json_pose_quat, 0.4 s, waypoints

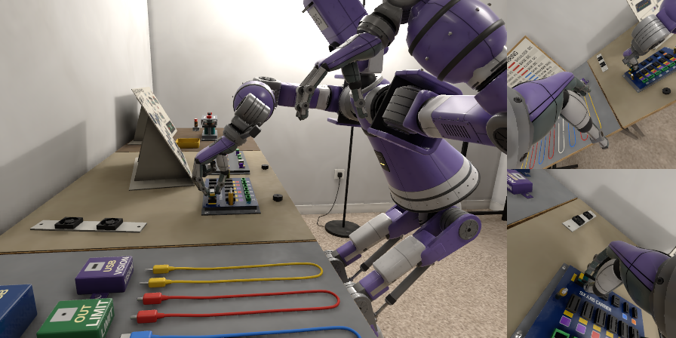R 575 159 44, 0 0 -100, 100 0 0, 12, tips 15 32 124, 24 59 125, 5 60 125, -10 43 56. L 348 367 260, 0 0 -100, -100 0 0, 96, tips 15 12 123, 21 -106 124, 4 -106 125, -13 -107 122. Base. Camera 565 965 317, -11 -96 -26, -99 12 1
{"right": {"position": [0.575, 0.159, 0.044], "rotation": [0.000, -0.707, -0.707, -0.001], "gripper": 0.012, "thumb": [0.015, 0.032, 0.124], "index": [0.024, 0.059, 0.125], "middle": [0.005, 0.060, 0.125], "ring": [-0.010, 0.043, 0.056]}, "left": {"position": [0.348, 0.367, 0.260], "rotation": [0.000, -0.707, 0.707, 0.000], "gripper": 0.096, "thumb": [0.015, 0.012, 0.123], "index": [0.021, -0.106, 0.124], "middle": [0.004, -0.106, 0.125], "ring": [-0.013, -0.107, 0.122]}, "base": [0.000, 0.000, 0.000]}

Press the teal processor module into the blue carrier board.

{"right": {"position": [0.575, 0.157, 0.032], "rotation": [0.000, -0.712, -0.702, 0.002], "gripper": 0.001, "thumb": [0.018, 0.059, 0.113], "index": [0.022, 0.045, 0.120], "middle": [0.005, 0.047, 0.119], "ring": [-0.010, 0.042, 0.056]}, "left": {"position": [0.348, 0.368, 0.260]}}
